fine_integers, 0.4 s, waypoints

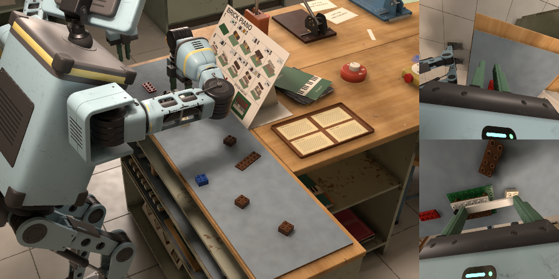R 464 -1 893, -6 -5 -100, -9 -99 5, 95. L 429 333 895, 0 0 -100, 99 -13 0, 18. Base. Camera -414 -1357 1993, 46 62 -63, 80 -60 0
46394,-74,89297,30851,-1417,-892,9506,42913,33267,89500,-23554,-20752,-18,1783,0,0,0

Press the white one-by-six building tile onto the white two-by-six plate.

46905,4875,88193,30549,-1940,-1338,8535,42910,33276,89504,-23562,-20752,1,1783,-1,-2,0
